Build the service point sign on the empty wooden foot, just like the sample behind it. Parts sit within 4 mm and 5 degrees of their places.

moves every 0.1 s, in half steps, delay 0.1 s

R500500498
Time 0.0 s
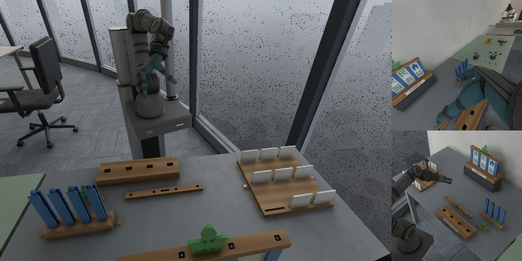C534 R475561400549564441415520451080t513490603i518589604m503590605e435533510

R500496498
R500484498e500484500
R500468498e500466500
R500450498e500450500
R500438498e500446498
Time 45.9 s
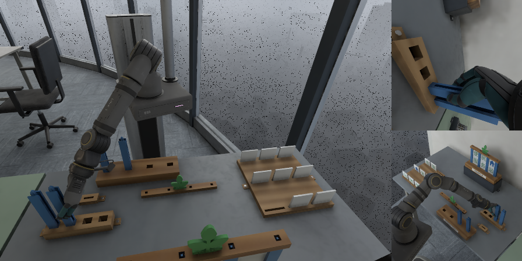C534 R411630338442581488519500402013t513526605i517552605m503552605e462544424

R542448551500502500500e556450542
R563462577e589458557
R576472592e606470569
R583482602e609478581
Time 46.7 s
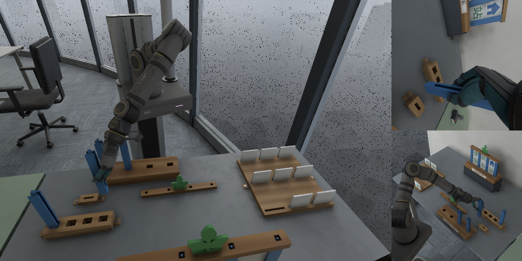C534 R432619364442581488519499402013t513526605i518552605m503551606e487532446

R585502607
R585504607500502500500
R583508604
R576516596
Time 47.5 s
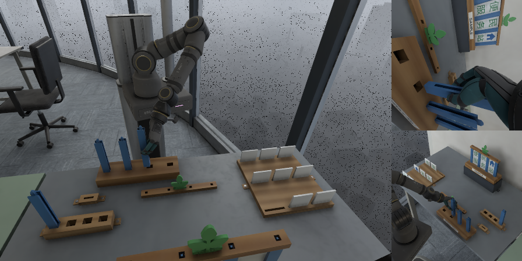C534 R459622397442581488518499402013t513526605i518552605m503551606e503534484

R502510502
R500506498
R500504498
hold
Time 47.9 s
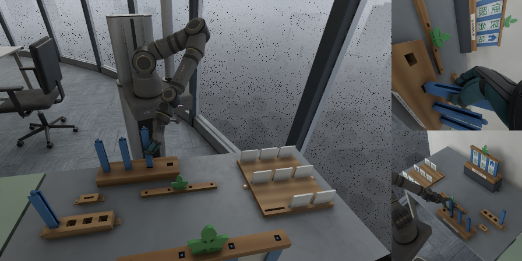C534 R460624399442581489518499402013t513526605i518552605m503551606e504536485

hold
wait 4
R498498496
hold
hold
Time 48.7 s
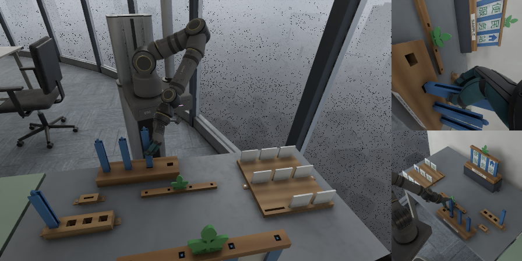C534 R460624399442581489518499402013t513526605i518552605m503551606e504536485

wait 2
R498500500500498500500
R498500500502496500500
R498500500502492502500
R496500500502490502500
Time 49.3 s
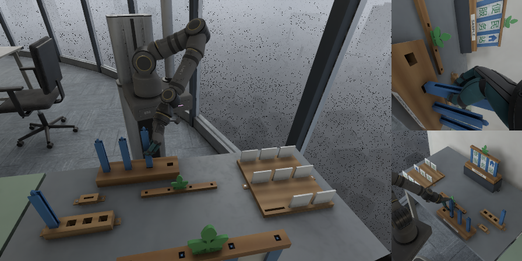C534 R460624399442581488519499402013t513526605i518552605m503551606e504536485

R496506500
R496512500502494500500
R498516498
R498514498
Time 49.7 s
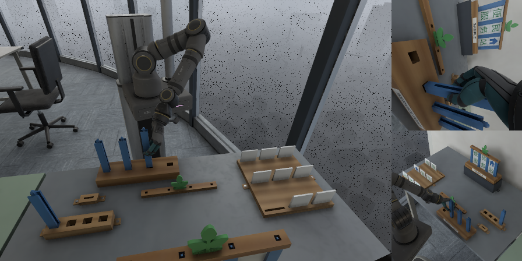C534 R459625399442580486524501403013t513526605i518552605m503551606e504537485

R500508498
hold
hold
Rt500514495m501493497
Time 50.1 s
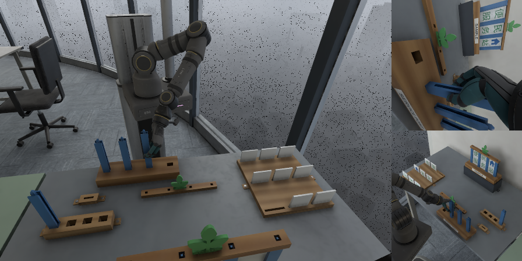C534 R459627399442580486524501403013t513526605i518552605m503551606e505538484

hold
hold
R498506500
R498512500
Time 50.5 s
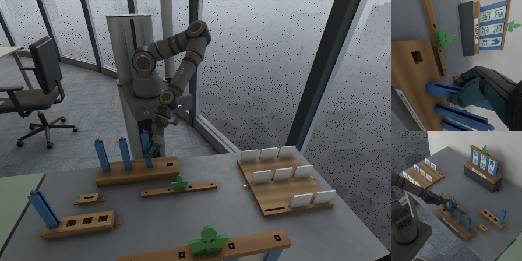C534 R459627399442581486524501403013t513526604i518552605m504551606e505538484

R500522500498500502500
R500526500
R500526500
R500520500
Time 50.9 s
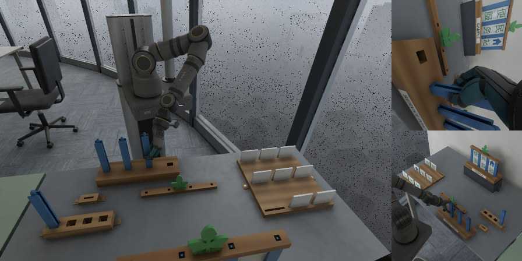C534 R459631399442580486524500403013t513526604i518552605m504551606e506542484

R498512498
R498506498
hold
hold
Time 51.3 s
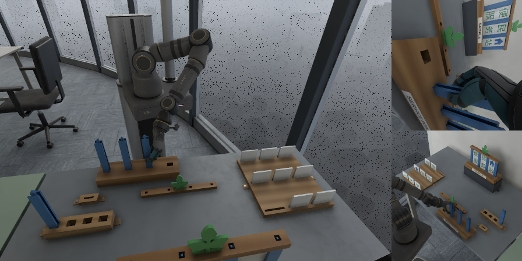C534 R459633399441580485524500403013t513526604i518552605m504551606e507545484

R500498500t500511497i499494498m500495498
R502498500t500504499i500498499m500498499
R502496500t500499500i500501500m500501500
R502496500t500499500i500501500
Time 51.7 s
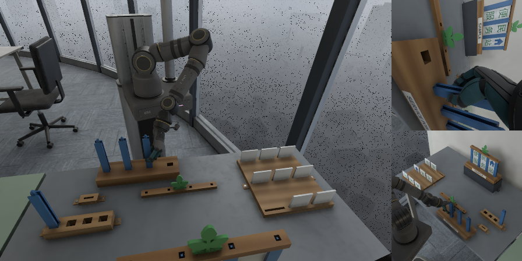C534 R459633399442580486524500403014t513525605i518552605m504551606e507545484

R504490500t500498500i500502500m500502500
R510482501t500498500i500502500m500503500
R526464502t500495500i500506500m500507500
R540448499t500490500i500511500m500512500
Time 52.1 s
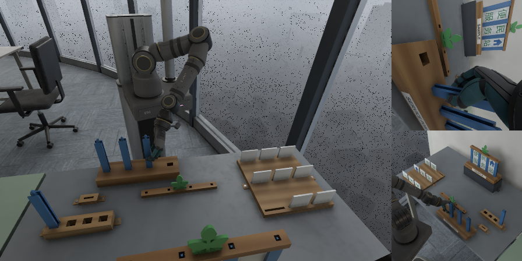C534 R461631399441580486524500403019t513523605i518555605m504554606e507543485

R548442474t500488500i500513500m500514500
R543448442
R516458408500502500500
R485466387m500501499
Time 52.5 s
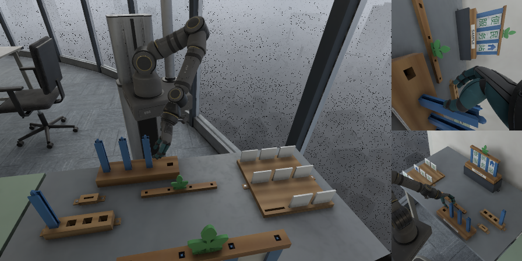C534 R469622394442580486524500403043t513511605i518567605m504568606e503534486

R448474380500502498500
R424480384500502498500
R407486393
R397490400500502498500
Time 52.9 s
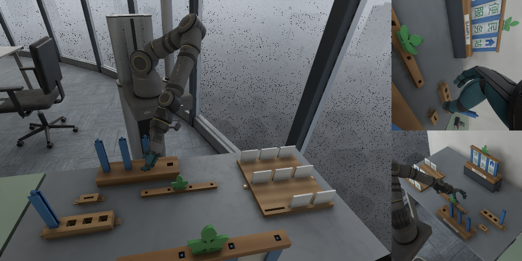C534 R460617374442580487523501403045t513510605i518568605m504568605e498530467

R392492407498502498500
R386494411
R383498415498502500500
R381502420500502500500
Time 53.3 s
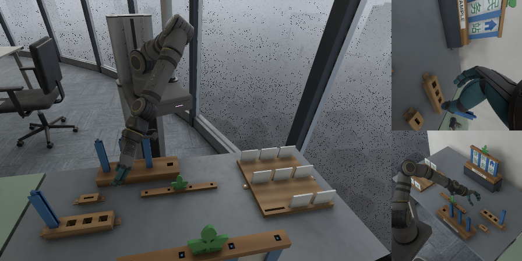C534 R442616358442580487521500402045t513510605i518568605m504568605e487529448

R379508424500504498500
R378514428
R380524436
R387532445
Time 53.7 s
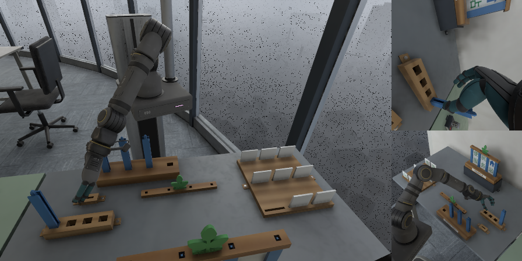C534 R421618344442581489519500402045t513510605i518568605m504568605e469531434

R412536461
R440534475
R469524489
R486514495
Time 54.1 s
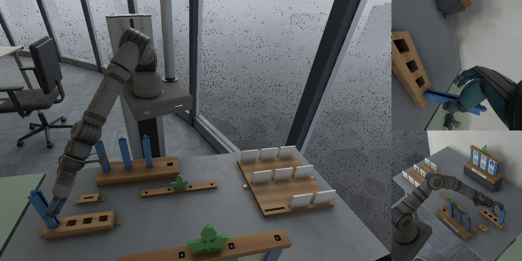C534 R407624337442581489519500402045t513510605i518568605m504568605e454537426

hold
R500502500500502500500
R500500500
hold
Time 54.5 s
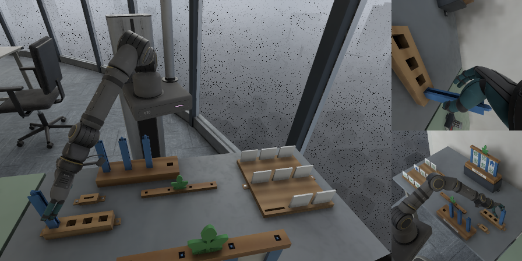C534 R406625337442581489519500402045t513510605i518568605m504568605e453539425

hold
R496506500t500505500i500495500m500495500
R492512499
R482526497t500505500i500495500
R476534496t500505500i500495500m500496500
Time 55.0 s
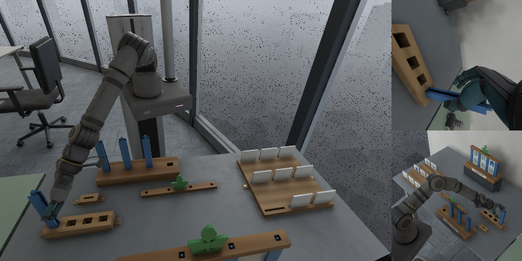C534 R405626337442581489519500402038t513514605i518564605m504564605e453540424

R474538496t500504500i500495500m499496500
R478532496t500504500i500495500m499496500
R484522497t500505500i500495500m500496500
Rt500505500i500495500m500496500
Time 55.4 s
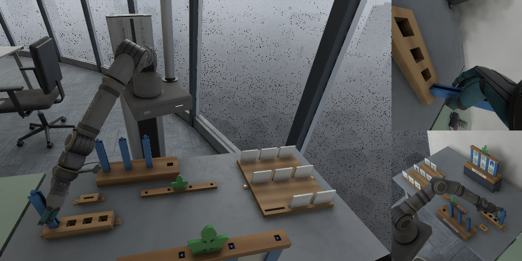C534 R401632336442581489518500402028t513518605i518559605m503560605e450545422

Rt500505500i500495500m500496500
R500500500t500505500i500495500m500496500
Rt500505500i500495500m500496500
Rt500505500i500495500m500496500
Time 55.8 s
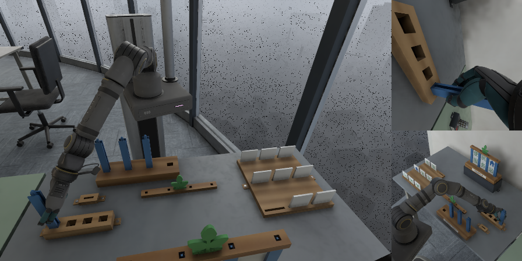C534 R400633336442581489519500402018t513524605i518553605m503555605e449546422

Rt500500499i500499500m500496501
R500498500t500500499m500496500
R500488500t500505499i500497499m500500499
R500474500t501511498i499493498m500500499
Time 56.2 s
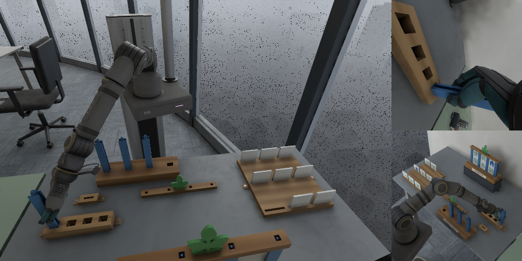C534 R400633336442581489519500402016t513523605i518552606m503552606e449546422

R504456502t501516496i499490497m500498499
R513444507t501516495i499489496m500496498
R536440523
R564446541
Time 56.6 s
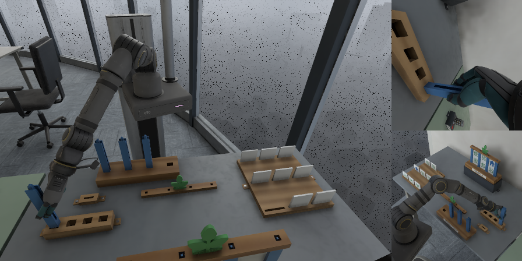C534 R401626337442581489519500402013t513526605i518551606m503553605e449541423

R591456559
R606466571e625462556
R615474577500502500500e628472566
R615480579
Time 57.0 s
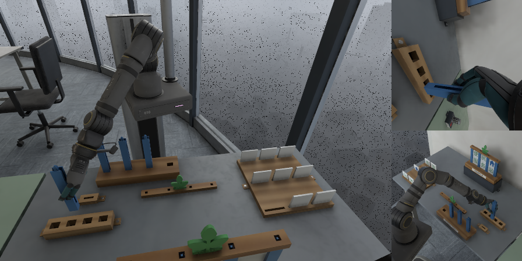C534 R416619347442581489519500402013t512526604i517551605m503552605e463532430

R615484579
R615486581
R615488583
R615490583
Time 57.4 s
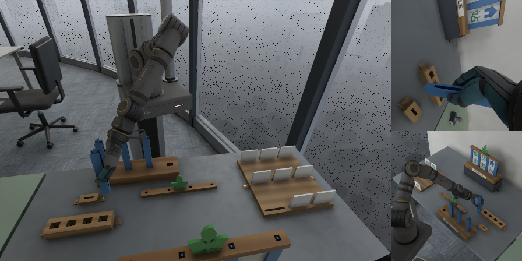C534 R436616361442581489519500402013t512526604i517551605m503552605e483529444

R613492585
R611496585
R610498587
R608504587
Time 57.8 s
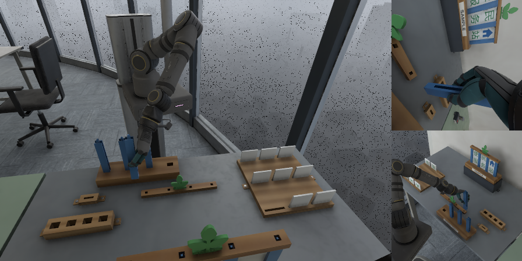C534 R456615376442581489518500402013t512526604i517551605m503552605e495528463

R604510592
R596518594
R578530592
R557538584
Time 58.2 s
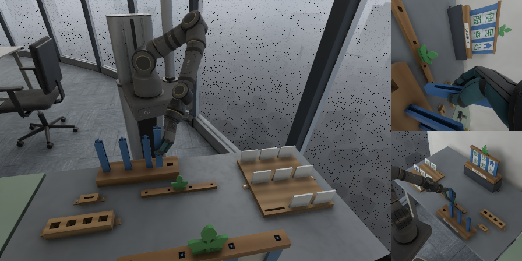C534 R474617392442581489518500402013t512526604i517551605m503552605e500529482

R531536560
R513528535
R503518514
R500512504
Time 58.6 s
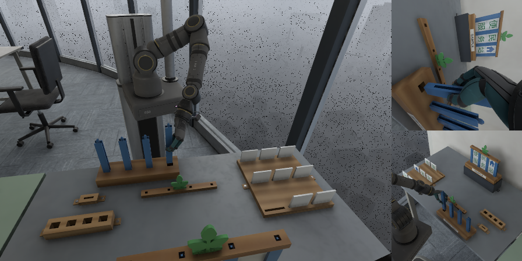C534 R480623402442581489518500402013t512526604i517551605m503552605e502534493

R498506498
R498504498
hold
hold
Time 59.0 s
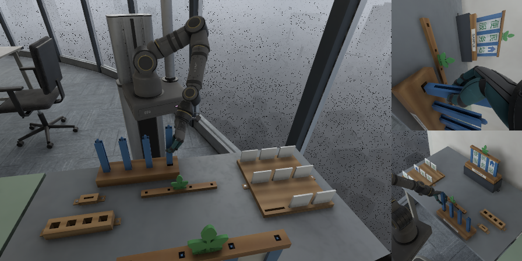C534 R479624403442581489518500402013t512526604i517551605m503552605e503535494

hold
R498500498500500498500
R498500498500502496500
R498504498500504494500
R496506496499504492500
R496510496
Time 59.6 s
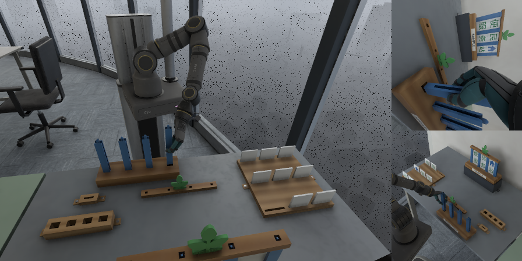C534 R479624403443582490517499401013t512526604i517551605m503552605e503534493

R496514498500502496500
R498516498
R500514498
R500508498
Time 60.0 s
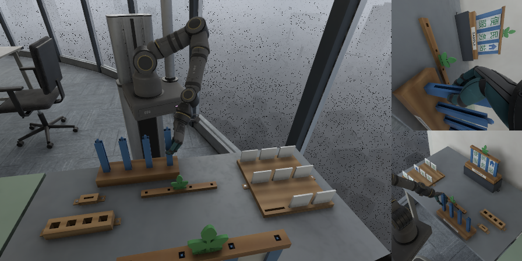C534 R479627402446583490516499401013t512526604i517551605m503552605e503536492

hold
hold
hold
R498506498
R498512498
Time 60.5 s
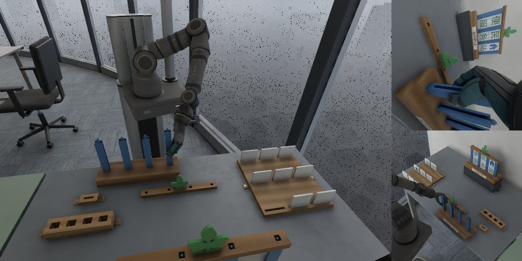C534 R479628402446583490516499401013t512526604i517551605m503552605e504537492

R498522500
R500528500498500502500
R500526500
R500522498
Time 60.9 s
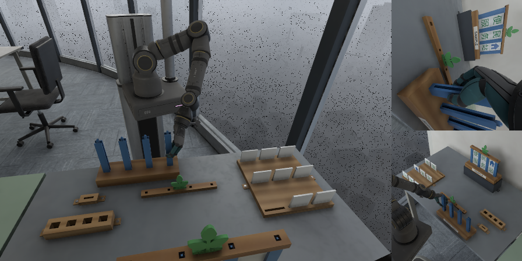C534 R479631402446583490516498401013t512526604i517551605m503552605e505540492

hold
R498506498
hold
hold
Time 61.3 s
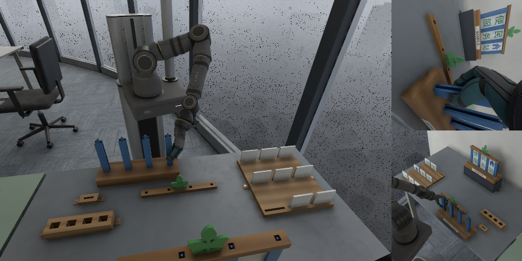C534 R479633402445583489516498401013t511526604i517551605m503552604e506542492

R500502498t501507498i500495498m500498499
R500500498t501500500i500499500m500499500
Rt500499500i500501500m500501500
R500498500t500499500i500502500m500502500
R504494500t500498500i500502500m500503500
R508484501t500498500i500503500m500503500
R520466502t501493500i500509500m500508501
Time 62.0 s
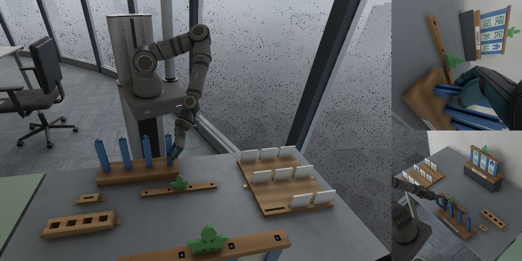C534 R480633403445583489516498401018t511523605i517554605m503555605e506542492

R534450501500500498500t501494500i500508500m500506501
R555442491501498494500
R572444478503494490500
R591458458507490483500
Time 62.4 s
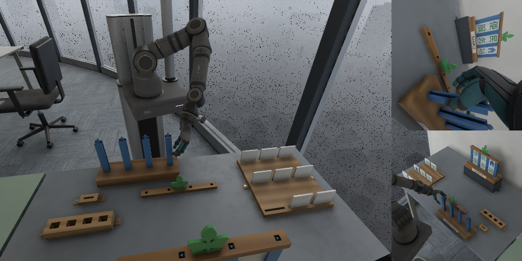C534 R487625402447584489516498401031t512517605i517562606m503561605e503536494

R602472441510486477500
R607486429512484471500
R608492425511482469500
R608496423511482467500
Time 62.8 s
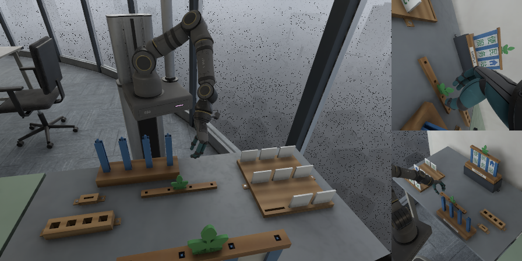C534 R505620393459591491524501403032t512517605i517562606m503561606e500529484

R610498423511482467500
R610502423511482465500
R610502425511482465500
R610504425511482465500
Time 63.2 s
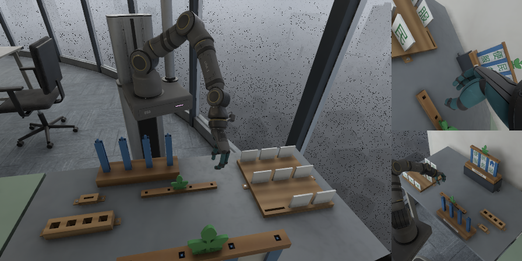C534 R525621380477597494534502406032t512517605i517562606m503561606e496528466

R608504425511482467500
R599506430510484471500
R585506439506488477500
R557506459
